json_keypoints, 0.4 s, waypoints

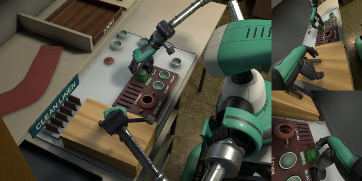R 521 -68 886, 0 0 -100, 76 65 0, 46, tips 15 16 125, 24 77 125, 7 77 126, -10 41 60, -21 39 55. L 467 293 957, 0 0 -100, -43 90 0, 62, tips 15 -8 124, 24 -85 126, 6 -85 125, -10 -40 66, -21 -40 59. Base. Camera 202 840 1866, 24 -61 -76, -93 -36 0
{"right": {"points": [521.4, -67.7, 1005.7, 496.1, -89.3, 885.8, 546.2, -46.7, 885.6], "thumb": [14.8, 16.3, 124.6], "index": [23.8, 77.0, 125.4], "middle": [6.5, 77.2, 125.5], "ring": [-9.8, 41.0, 60.1], "little": [-21.2, 39.3, 54.9]}, "left": {"points": [466.8, 293.1, 1076.9, 449.1, 329.6, 956.8, 484.4, 255.8, 957.0], "thumb": [14.9, -8.3, 124.2], "index": [23.9, -85.3, 125.6], "middle": [6.4, -84.9, 125.3], "ring": [-9.9, -40.1, 65.9], "little": [-21.1, -39.5, 59.2]}, "base": [0.0, 0.0, 0.000]}

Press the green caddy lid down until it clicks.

{"right": {"points": [522.4, -67.5, 1015.3, 496.6, -89.1, 895.4, 547.4, -46.3, 895.2], "thumb": [14.9, 16.5, 124.6], "index": [23.7, 77.3, 125.4], "middle": [6.5, 77.4, 125.5], "ring": [-9.8, 39.2, 64.5], "little": [-21.2, 39.2, 57.5]}, "left": {"points": [466.7, 293.0, 1076.9, 449.1, 329.5, 956.8, 484.3, 255.7, 957.0], "thumb": [15.0, -8.3, 124.3], "index": [23.8, -85.5, 125.6], "middle": [6.4, -85.0, 125.2], "ring": [-9.9, -40.0, 65.8], "little": [-20.8, -39.5, 59.3]}, "base": [0.1, 0.0, 0.000]}
